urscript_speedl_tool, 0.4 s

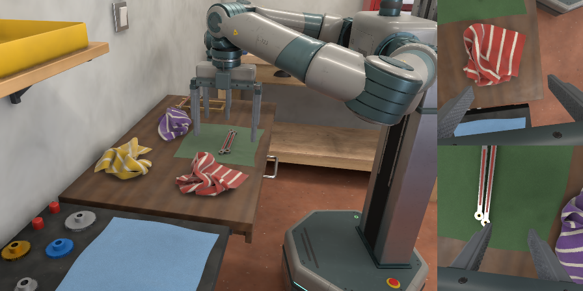R -2 459 1160, 0 100 0, -98 0 20, 62. L 17 357 785, -1 100 0, 98 1 -21, 128. Base. Camera 1333, 0 45 89, 100 -1 0

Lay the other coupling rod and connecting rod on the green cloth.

speedl(in_tool([-0.180, 0.126, -0.004, 0.00, 0.01, 0.01]), a=5) # right
rq_move(123) # right
speedl(in_tool([0.000, 0.000, 0.000, 0.00, 0.00, 0.00]), a=5) # left
rq_move(0) # left
set_base([0.000, 0.000, 0.000])
